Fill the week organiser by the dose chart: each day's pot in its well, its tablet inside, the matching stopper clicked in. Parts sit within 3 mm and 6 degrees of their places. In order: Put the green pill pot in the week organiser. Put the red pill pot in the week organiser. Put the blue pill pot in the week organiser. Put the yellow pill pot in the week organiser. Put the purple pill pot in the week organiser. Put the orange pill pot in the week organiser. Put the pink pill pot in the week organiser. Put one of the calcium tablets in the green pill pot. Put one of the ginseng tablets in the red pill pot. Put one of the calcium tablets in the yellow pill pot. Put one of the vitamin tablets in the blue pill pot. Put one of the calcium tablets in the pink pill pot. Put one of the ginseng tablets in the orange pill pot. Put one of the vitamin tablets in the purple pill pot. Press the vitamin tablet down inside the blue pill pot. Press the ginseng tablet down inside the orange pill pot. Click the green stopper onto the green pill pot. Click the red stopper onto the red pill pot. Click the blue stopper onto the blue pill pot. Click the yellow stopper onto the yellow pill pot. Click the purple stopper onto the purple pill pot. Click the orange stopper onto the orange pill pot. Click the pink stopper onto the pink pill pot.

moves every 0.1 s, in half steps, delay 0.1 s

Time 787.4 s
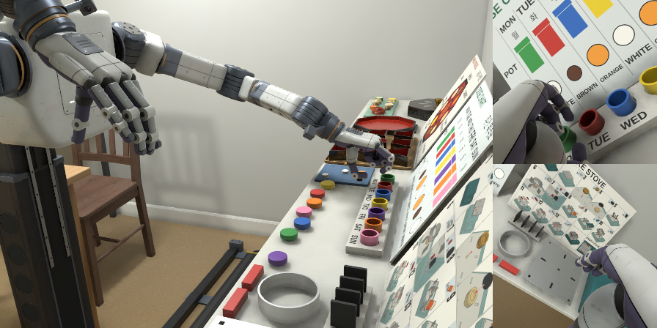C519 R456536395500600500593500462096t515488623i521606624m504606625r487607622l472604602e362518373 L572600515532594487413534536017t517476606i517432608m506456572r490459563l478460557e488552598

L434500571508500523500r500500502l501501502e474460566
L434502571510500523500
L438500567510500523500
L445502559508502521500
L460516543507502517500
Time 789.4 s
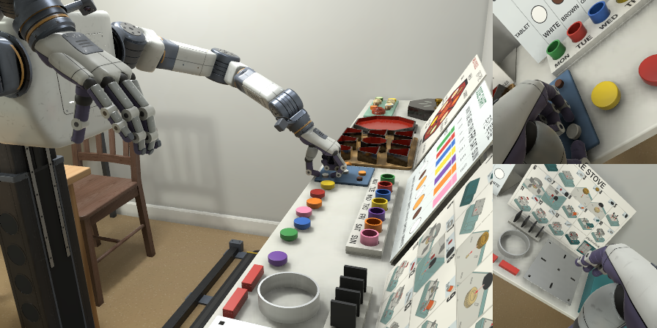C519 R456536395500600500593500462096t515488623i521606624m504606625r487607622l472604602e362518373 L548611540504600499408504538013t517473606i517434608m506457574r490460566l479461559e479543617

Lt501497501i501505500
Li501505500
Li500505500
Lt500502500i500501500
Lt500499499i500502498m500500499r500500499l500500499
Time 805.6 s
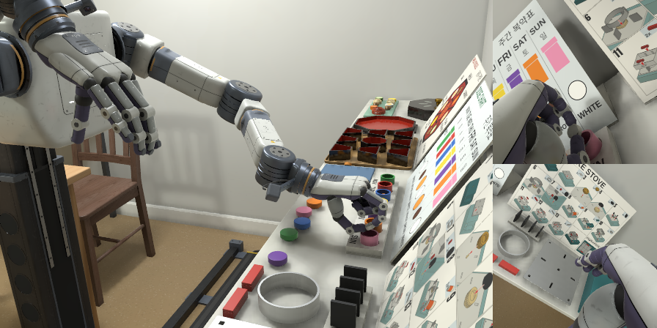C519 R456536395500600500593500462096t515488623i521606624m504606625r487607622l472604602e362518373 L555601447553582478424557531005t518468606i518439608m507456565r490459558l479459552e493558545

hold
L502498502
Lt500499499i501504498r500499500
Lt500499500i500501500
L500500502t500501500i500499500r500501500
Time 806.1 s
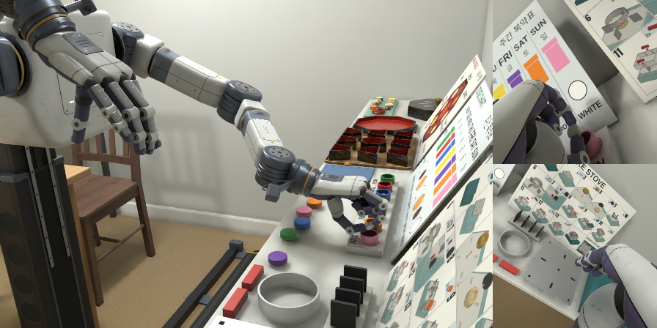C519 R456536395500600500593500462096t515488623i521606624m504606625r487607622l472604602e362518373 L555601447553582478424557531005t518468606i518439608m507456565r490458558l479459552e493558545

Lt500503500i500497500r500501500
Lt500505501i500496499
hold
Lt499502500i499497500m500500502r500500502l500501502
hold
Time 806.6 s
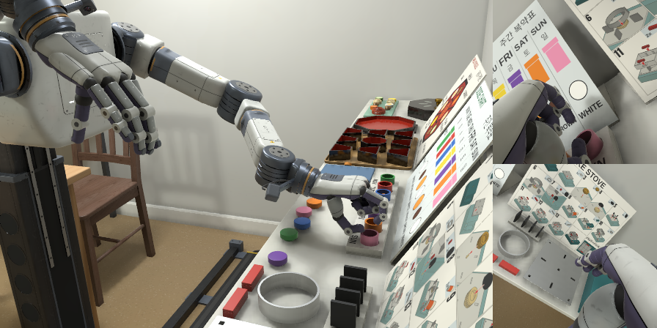C519 R456536395500600500593500462096t515488623i521606624m504606625r487607622l472604602e362518373 L555600447553582478424557531012t518472607i518435608m507456565r490459558l479459552e493558545

L502502504
L504500522500496504500
L508500547501490510500t500501500
L514498573501482516500m500501503r500500502l500500502
L516498594500478518500m500501505r500501504l501501502e513490561
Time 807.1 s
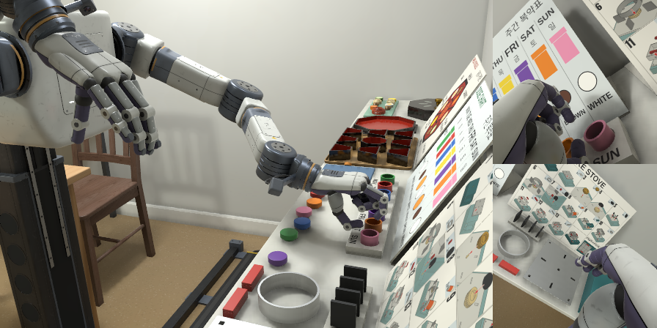C519 R456536395500600500593500462096t515488623i521606624m504606625r487607622l472604602e362518373 L556601454550584481420554527013t517473606i517434608m507456567r490459560l478460554e494558549

L519498602500476520500m500500506r500501504l501501503e512486567
L519500602502478520500r500500504l501501503e508486565
L520500600502478520500m499500503r500500502l500500502e505486563
L519498602502476520500r499500502l500500502e503486562
L517498602500476520500e501486558
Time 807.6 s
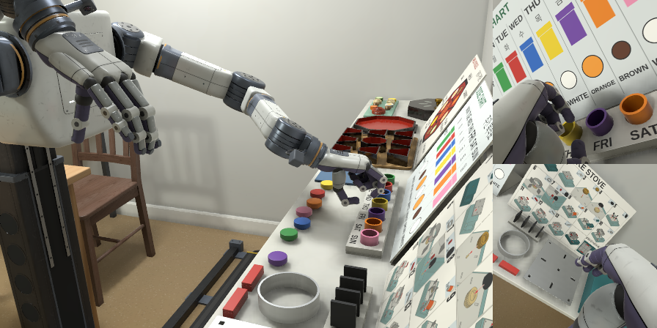C519 R456536395500600500593500462096t515488623i521606624m504606625r487607622l472604602e362518373 L561601481537592491408538509013t517473606i517434608m506457573r491460565l479461558e496555566

L519498602500476520500e499484558
L519500604502476520500e497482556
L519500602502478522500e496482552
L519498602502476522500e494482550
L519498602502476520500e494482546
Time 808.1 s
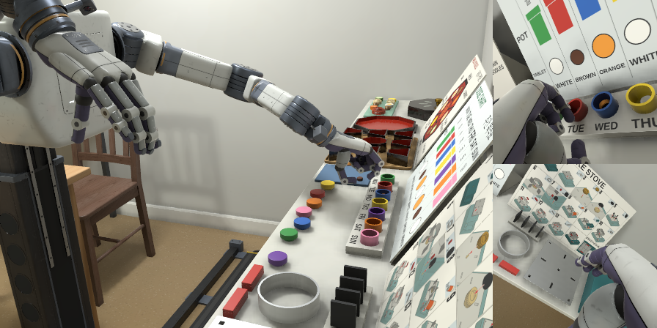C519 R456536395500600500593500462096t515488623i521606624m504606625r487607622l472604602e362518373 L565601509520598498403520489013t517473606i517433608m506457574r490460566l479461559e495551581

L520500598500478518500e492484543
L519504588500480518500e493486536
L513516563501484514500
L507526537501488510500
L503522514501494506500
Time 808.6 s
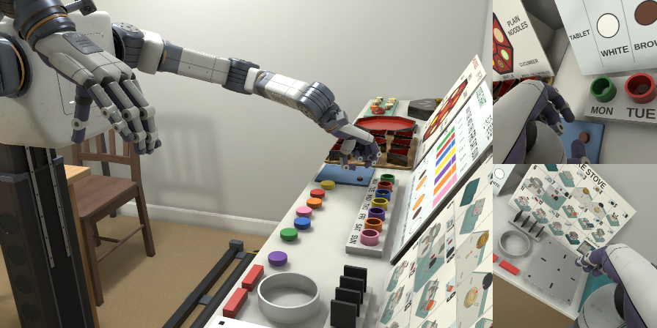C519 R456536395500600500593500462096t515488623i521606624m504606625r487607622l472604602e362519373 L568603530505600500404505472013t517473606i517433608m506457574r490460566l479461559e493547591

hold
L500500500
hold
L500502500
L502518498
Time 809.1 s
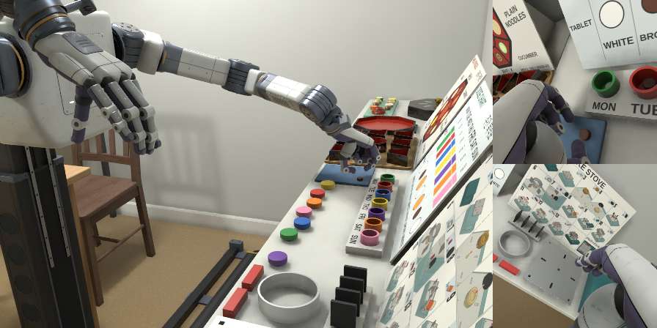C519 R456536395500600500593500462096t515488623i521606624m504606625r487607622l472604602e362519373 L568605532503600501405503470013t517473606i517433608m506457574r490460566l479461559e493548591

L502534498
L500532498
L500520498
L500508500
L500502500
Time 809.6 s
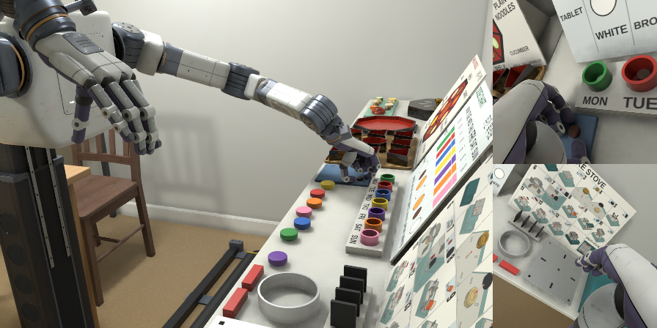C519 R456536395500600500593500462096t515488623i521606624m504606625r487607622l472604602e362519373 L569611531503600501405503470013t517473606i517434608m506457574r490460566l479461559e493551589

Lt500495500i500505500
hold
hold
Li500505500
Lt500499500i500505500
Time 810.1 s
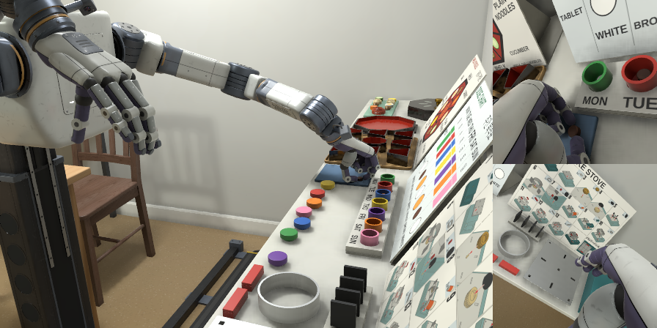C519 R456536395500600500593500462096t515488623i521606624m504606625r487607622l472604602e362519373 L569611531503600501405503470005t517468606i518438608m506457574r490460566l479461559e493551589

Lt500498500
Lt500501500i500501500
Lt500499499i500502499m500499499r500500499
Lt501498499i501503498m500500497r500500497l500500498
L500494500l501500497
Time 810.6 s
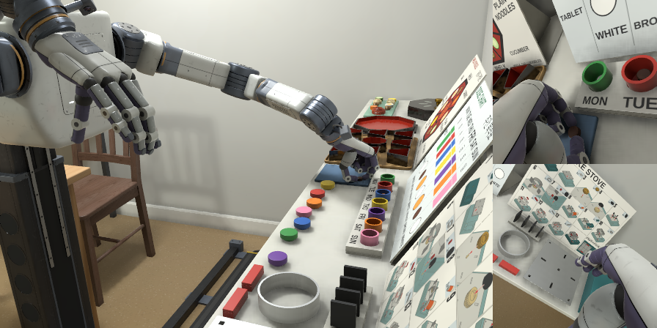C519 R456536395500600500593500462096t515488623i521606624m504606625r487607622l472604602e362519373 L569611531503600501405503470004t517468606i518441608m506457573r490460565l479461559e493551589

L500484500t501497499i501504499m500500497r500500497
L500464500500504496500m500500497r500500497l501499497
L498448496501510492500t500499499i500503499m500500497
L496446478499516490500m500499498r500499498
L492458453499518490500l500499499e506484497
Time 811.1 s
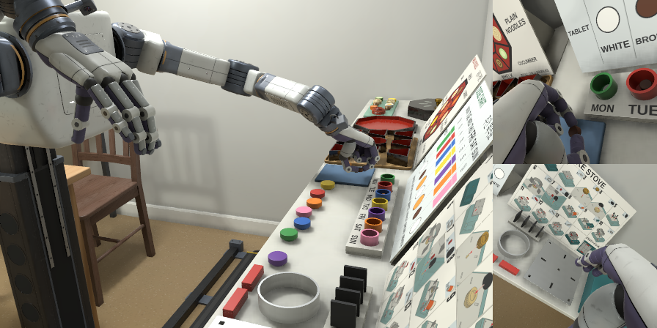C519 R456536395500600500593500462096t515488623i521606624m504606625r487607622l472604602e362519373 L569602530507600501404507475003t518467606i518441608m506457568r490460561l479460555e493549592

L490478425499520488500r500499499
L488492405499524486500
L485502396499526486500
L485502398499524486500
L487502398499524486500e511510447
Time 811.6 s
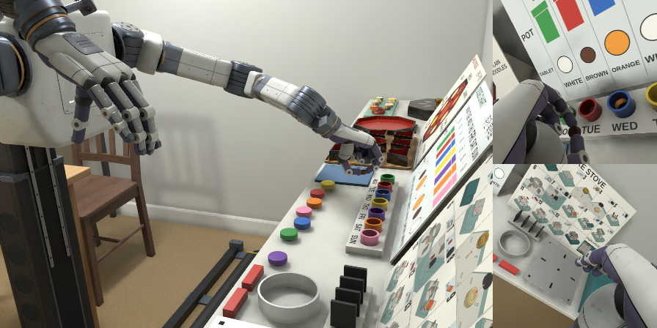C519 R456536395500600500593500462096t515488623i521606624m504606625r487607622l472604602e362518373 L566598508519598498402518495003t518467606i518441608m506456568r490459560l479459554e495549585

L487500398499524486500e511504445
L487498396499524484500
L485500396499526484500
L485502398499526486500
L486500400497524486500e501506440
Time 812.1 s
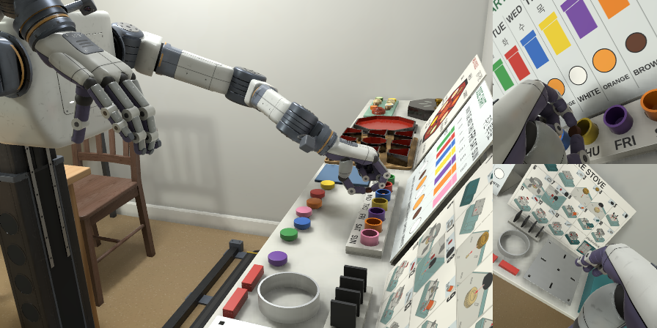C519 R456536395500600500593500462096t515488623i521606624m504606625r487607622l472604602e363518373 L563598478531595491407532519003t518467606i518441608m506456568r490459560l479459554e497553566

L486500404497524486500e499504440
L489502415499522486500e497504446
L491514439499516490500
L495524465499512492500
L497520488
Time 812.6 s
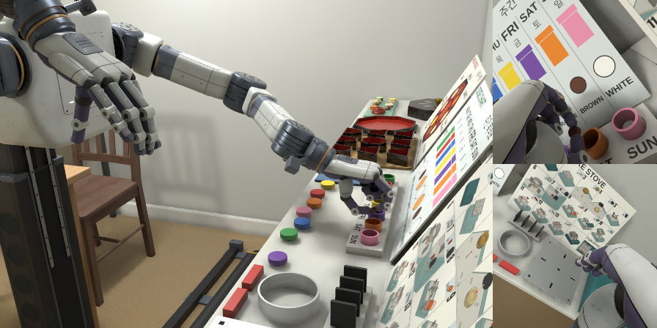C519 R456536395500600500593500462096t515488623i521606624m504606625r487607622l472604602e362519373 L561600460538591485415541533003t518467606i518441608m506456568r490459560l479459554e496554555

hold
hold
hold
Lt499499500i500502499l500500501
Lt499500500i500501500l500500501
Lt500501500i500499500l500500499
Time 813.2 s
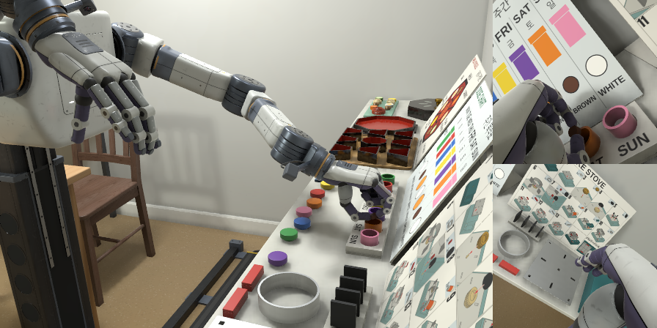C519 R456536395500600500593500462096t515488623i521606624m504606625r487607622l472604602e362519373 L560602459539591484416542534004t518467606i518441608m506456568r490459560l479459554e496555554

Lt501504501i500497500l500500499
Lt501504500i500496500
hold
Lt499500499i499497499m500500502r500500502l500500502
hold
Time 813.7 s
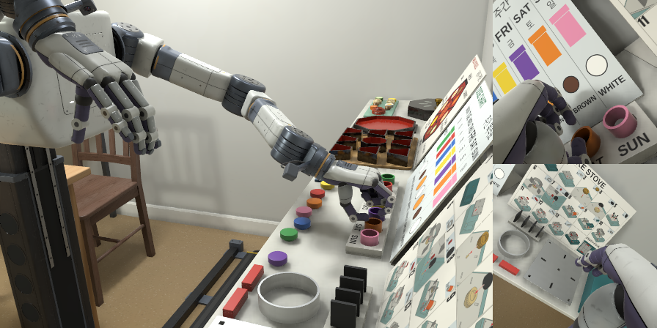C519 R456536395500600500593500462096t515488623i521606624m504606625r487607622l472604602e362519373 L560602459539591484416542534010t518471606i518437608m506456568r490459560l478459554e496555554

L500500502t499504500i499494500m500500503l501501502
L501496512502500502500m500501503r500500502l501501503
L503492530506500503500m500501504r500501503l501501503
L507492559508498503500i500499500m500500503r500501503
L507496585510498505500r500500502l500500502e508482569
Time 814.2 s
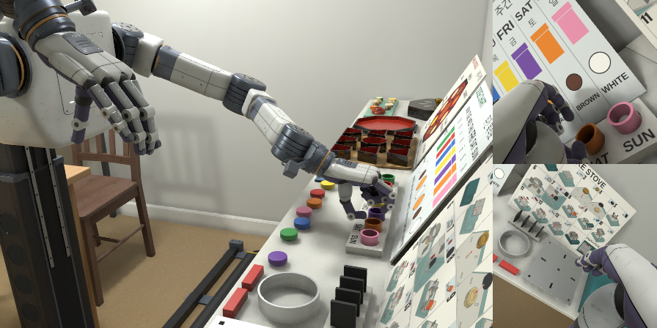C519 R456536395500600500593500462096t515488623i521606624m504606625r487607622l472604602e362519373 L561601462538591486416541535016t517475606i517431608m506457572r490459563l479461558e496554556

L509500601511498507500e507476579
L509500603513498507500r500500501
L509502603513498507500
L509500601513498507500
L509500603513498507500e494472572
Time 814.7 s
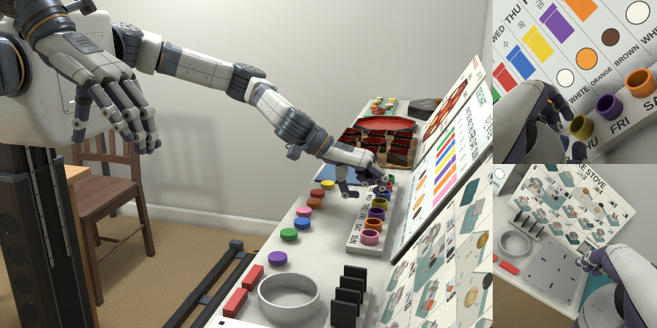C519 R456536395500600500593500462096t515488623i521606624m504606625r487607622l472604602e362518373 L562600487534594496413533537017t517475606i517431608m506456574r490460566l478461559e497550576

L509500605513498507500
L507500603513498507500
L507498603513498507500
L509498603513498507500
L511500603513496507500e479470558
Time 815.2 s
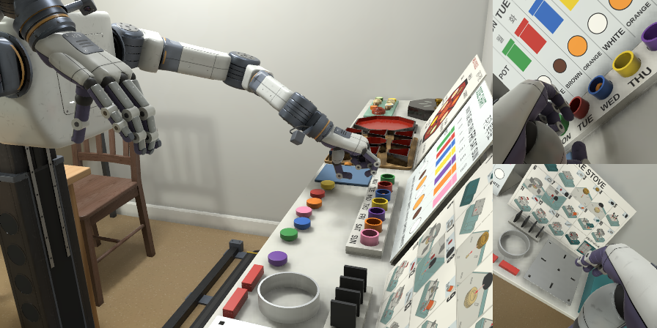C519 R456536395500600500593500462096t515488623i521606624m504606625r487607622l472604602e362519373 L564600518527596509410522539017t517475606i517431608m506456574r490460566l479461560e492542598

L509502601513496507500e479470552
L509500605513498507500e478472550
L509500603513498507500
L509500603513498507500
L508502599513498507500
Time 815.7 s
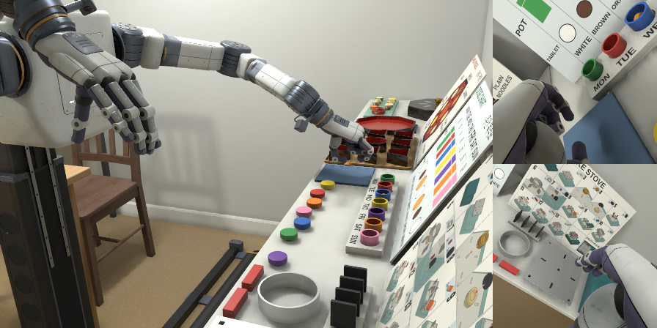C519 R456536395500600500593500462096t515488623i521606624m504606625r487607622l472604602e362518373 L566600543522595520409513539017t517475606i517431608m506456574r490460566l479461560e487536609

L506506589511498507500
L507518563510498505500
L503530534508498503500
L501524512
hold
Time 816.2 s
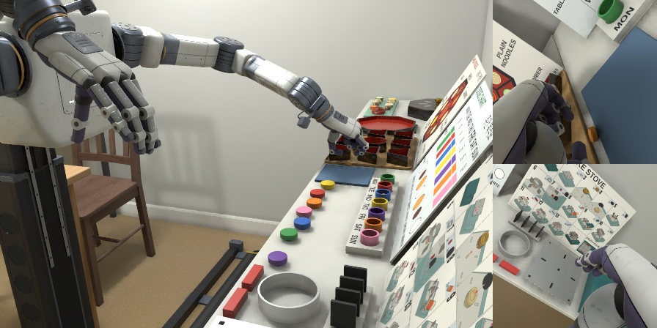C519 R456536395500600500593500462096t515488623i521606624m504606625r487607622l472604602e362518373 L568604563517594530408504538017t517475606i517431608m506456574r490460566l479461560e483534616

hold
L500498500
L500502500
L502518500
L502534498
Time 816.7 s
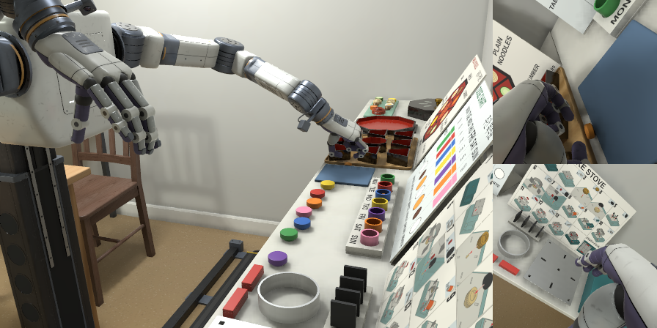C519 R456536395500600500593500462096t515488623i521606624m504606625r487607622l472604602e362518373 L568606563516594530407504538017t517475606i517431608m506456574r490460566l479461560e483535615

L502532498
L500522498
hold
hold
hold
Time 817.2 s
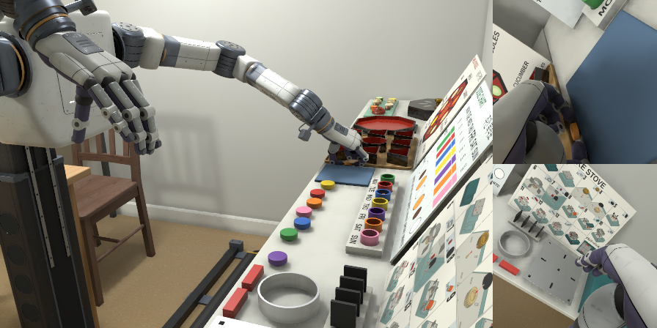C519 R456536395500600500593500462096t515488623i521606624m504606625r487607622l472604602e362518373 L568611563516594530407504538017t517475606i517431608m506456574r490460566l479461560e483537614

Lt500495500i500505500
L500502502500498502500
Li500505500
L500500500500500500500i501505500
Li501505500m500500501
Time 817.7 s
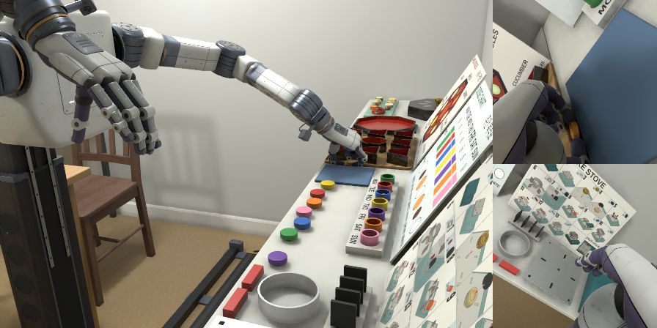C519 R456536395500600500593500462096t515488623i521606624m504606625r487607622l472604602e362518373 L568612563515594530407503537010t517471606i517435608m506456574r490460566l479461560e483537614

Lt500503500i501505499
Lt500501500i500501499
Lt500497499i500502498m500500497r500500498l500500498
L500496500r500500497l501500497
L500488500t501495498i500503499m500500497
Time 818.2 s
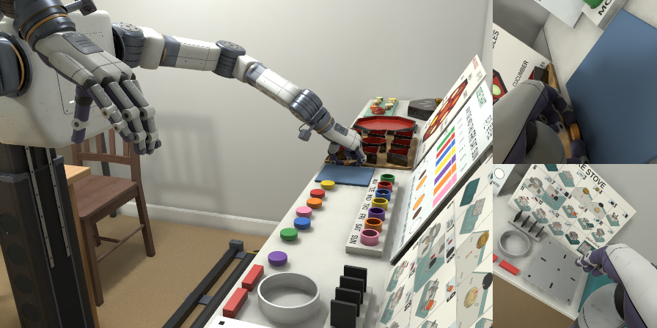C519 R456536395500600500593500462096t515488623i521606624m504606625r487607622l472604602e362518373 L568611563516594530407504537008t517471606i518439607m506456573r490460565l478461559e483537614

L500478498504500498500i501504499m500500497r500500497l501499497e504486500
L499468492512500495500t501497499m500500497r500500497
L494472479521500494500m500500497l500500498
L487486461527500492500t500498499m500500497r500500497l500500498
L485502459527502492500
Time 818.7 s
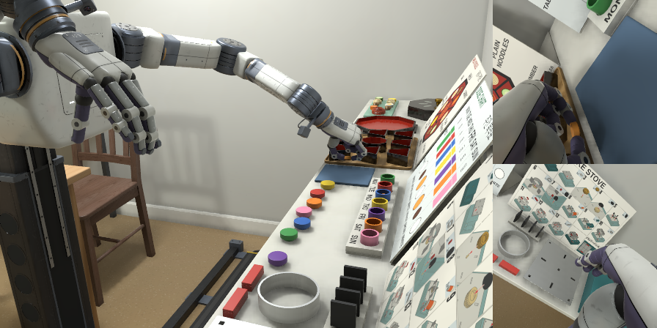C519 R456536395500600500593500462096t515488623i521606624m504606625r487607622l472604602e363519373 L567606562518591538407503538006t518469606i518438608m506456569r490460561l479460555e485535613

L489514467523502492500i500505498m500500497r500499498l500499498
L493520485515500493500
L497518494
L500512500502500500500m500499499r499499499
L500506500
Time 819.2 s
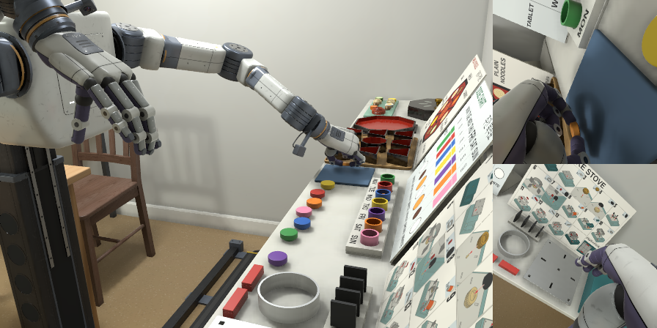C519 R456536395500600500593500462096t515488623i521606624m504606625r487607622l472604602e363519373 L565608556524582552408502538006t518469606i518438608m506456565r490459558l479459553e489539606

hold
hold
hold
Lt500499499i501503499
Lt500501500i500501500
Lt500502500i500498500
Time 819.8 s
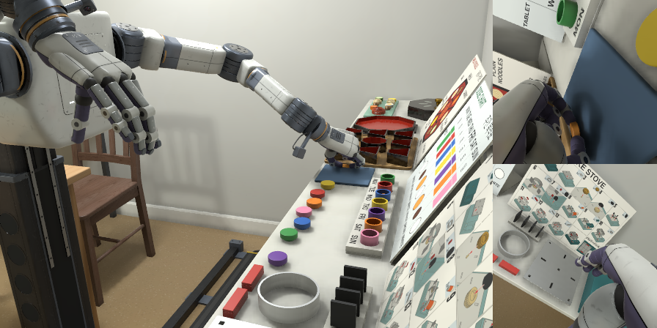C519 R456536395500600500593500462096t515488623i521606624m504606625r487607622l472604602e363519373 L565609556523582552408502539007t518469606i518438608m506455564r490459558l478459553e489539605

Lt499504500i499496499
Lt499507500i499492499m500501502r500500502l500500502
Lm500501505r500502503l500500503
Lt500502500i500497500m500501507r500501506
Lm500500506l500500503
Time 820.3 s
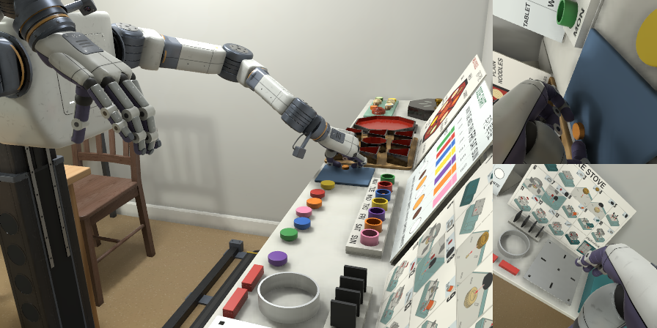C519 R456536395500600500593500462096t515488623i521606624m504606625r487607622l472604602e363519373 L565609556523582552408502539018t517476606i517430608m506456568r490460560l478459555e489539605

L500494500t500499500m500500505r500500504l501502503
L500484500l501502503
L500480500494500501500r500500502l501501503
L500486500481500506500m500500501
L500492500473500512500l500500501
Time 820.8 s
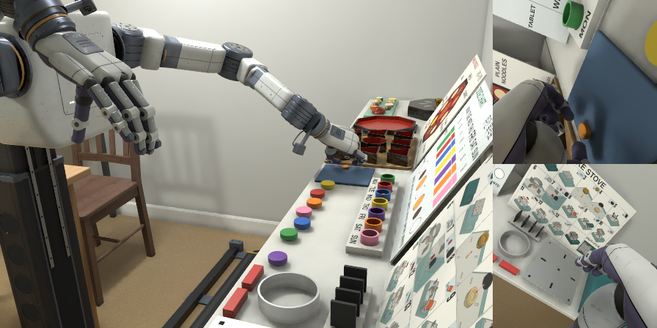C519 R456536395500600500593500462096t515488623i521606624m504606625r487607622l472604602e362519373 L565606555523583551408502539016t517475606i517431608m506457574r490460565l479461559e488538606

L500496500469500513500
L500496500469500513500
L500496500469500511500
L500494500469500511500e486488521
L498496500469502511500
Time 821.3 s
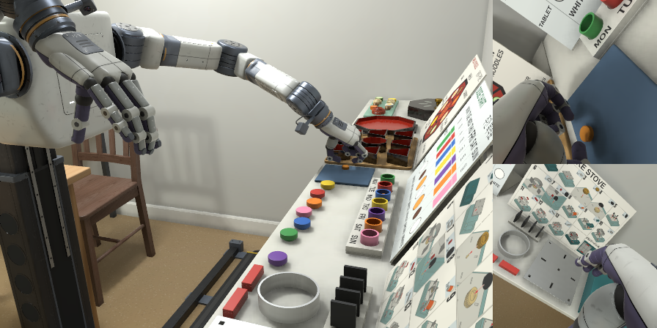C519 R456536395500600500593500462096t515488623i521606624m504606625r487607622l472604602e362519373 L565605554514595527408503538016t517475606i517431608m506457574r490460566l478461560e485536613

L500496500469502511500
L500498500469500513500
L502496500475500510500
L500498500488500505500
hold
